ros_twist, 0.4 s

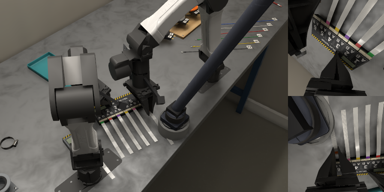R 87 20 29, -14 3 -99, 22 97 0, 10. L 206 88 31, 14 -52 -84, 3 85 -52, 0. Camera -344 552 795, 46 -53 -71, -73 -68 4

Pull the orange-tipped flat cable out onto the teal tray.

right_twist: {linear: {x: -0.007, y: -0.003, z: 0.014}, angular: {x: 0.00, y: 0.04, z: 0.00}}
right_gripper: {position: 0.007}
left_twist: {linear: {x: 0.000, y: 0.000, z: 0.000}, angular: {x: 0.00, y: 0.00, z: 0.00}}
left_gripper: {position: 0.000}
